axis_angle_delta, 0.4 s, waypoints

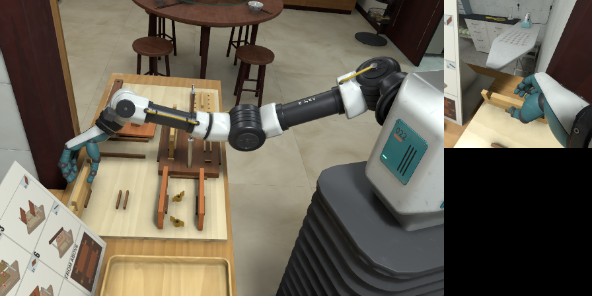R 703 -324 92, 14 53 -84, 97 -26 0, 32, tips 15 24 124, 21 70 125, 4 71 125, -13 71 122, -28 73 109. Base. Camera 626 410 777, -29 -72 -63, -95 30 10

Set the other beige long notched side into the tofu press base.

position: 0.0 0.0 -3.4; rotation: 0.23 -0.80 -0.56 0.1; gripper: 2.1; thumb: 0.0 0.5 0.0; index: 0.0 -0.5 0.0; middle: -0.1 -0.3 0.0; ring: 0.0 -0.6 0.0; little: 0.1 -0.6 0.0
base: 0.0 0.0 0.0
